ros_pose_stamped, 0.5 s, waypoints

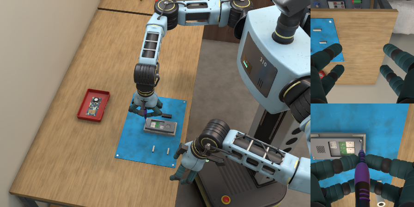R 497 -64 86, 0 -1 -100, 88 -48 1, 3, tips 18 -10 107, 19 9 107, -19 5 109, -19 -5 109. L 479 232 178, 31 -17 -94, 49 87 0, 58, tips 19 37 131, 19 -36 131, -19 -37 131, -19 36 131. Base. Camera 707 680 1135, -19 -59 -79, -95 31 0
right_pose: {position: {x: 0.4970, y: -0.0643, z: 0.0860}, orientation: {x: 0.860, y: 0.511, z: -0.003, w: 0.005}}
right_gripper: {position: 0.0029}
right_thumb: {thumb_x: 0.0182, thumb_y: -0.0099, thumb_z: 0.1071}
right_index: {index_x: 0.0186, index_y: 0.0092, index_z: 0.1075}
right_middle: {middle_x: -0.0186, middle_y: 0.0047, middle_z: 0.1091}
right_ring: {ring_x: -0.0186, ring_y: -0.0046, ring_z: 0.1093}
left_pose: {position: {x: 0.4786, y: 0.2324, z: 0.1776}, orientation: {x: 0.249, y: 0.952, z: -0.044, w: 0.172}}
left_gripper: {position: 0.0577}
left_thumb: {thumb_x: 0.0186, thumb_y: 0.0375, thumb_z: 0.1314}
left_index: {index_x: 0.0186, index_y: -0.0364, index_z: 0.1310}
left_middle: {middle_x: -0.0186, middle_y: -0.0368, middle_z: 0.1311}
left_ring: {ring_x: -0.0186, ring_y: 0.0365, ring_z: 0.1311}
base: {forward: 0.0000, left: 0.0000, turn_left: 0.000}

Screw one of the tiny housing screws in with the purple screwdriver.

right_pose: {position: {x: 0.5176, y: -0.0621, z: 0.0857}, orientation: {x: 0.408, y: 0.913, z: 0.003, w: 0.003}}
right_gripper: {position: 0.0000}
right_thumb: {thumb_x: 0.0174, thumb_y: 0.0002, thumb_z: 0.0993}
right_index: {index_x: 0.0256, index_y: -0.0057, index_z: 0.0935}
right_middle: {middle_x: -0.0186, middle_y: -0.0127, middle_z: 0.0918}
right_ring: {ring_x: -0.0186, ring_y: 0.0126, ring_z: 0.0919}
left_pose: {position: {x: 0.4788, y: 0.2326, z: 0.1775}, orientation: {x: 0.249, y: 0.952, z: -0.044, w: 0.172}}
left_gripper: {position: 0.0580}
left_thumb: {thumb_x: 0.0185, thumb_y: 0.0371, thumb_z: 0.1316}
left_index: {index_x: 0.0186, index_y: -0.0368, index_z: 0.1311}
left_middle: {middle_x: -0.0186, middle_y: -0.0371, middle_z: 0.1311}
left_ring: {ring_x: -0.0186, ring_y: 0.0368, ring_z: 0.1311}
